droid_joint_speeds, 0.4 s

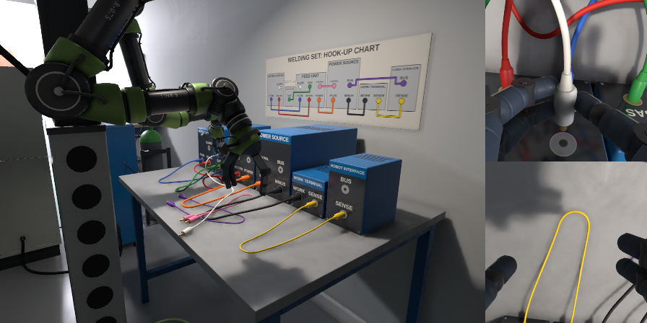R joints 4 -43 138 -36 -77 -107, 230 -290 1002, 6 2 -100, -30 95 0, 84, tips 0 -51 145, 12 50 147, -12 50 147. L joints 9 5 91 -38 -82 -95, 520 359 940, 14 0 -99, -1 100 0, 11, tips 0 14 144, 12 -15 146, -12 -14 146. Torso joints 794. Base. Camera -178 -875 1230, 55 81 -22, 83 -56 0

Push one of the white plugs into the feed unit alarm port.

[0.00, 0.00, 0.00, 0.00, 0.00, 0.00, 0.33, 0.000, 0.000, 0.000, 0.000, 0.000, 0.000, 0.000, 0.000, 0.000, 0.02, -0.01, 0.00, 0.02, 0.17, 0.00, 1.00, 0.000, 0.000, 0.000, 0.000, 0.000, 0.000, 0.000, 0.000, 0.000, 0.000, 0.000, 0.000, 0.000]
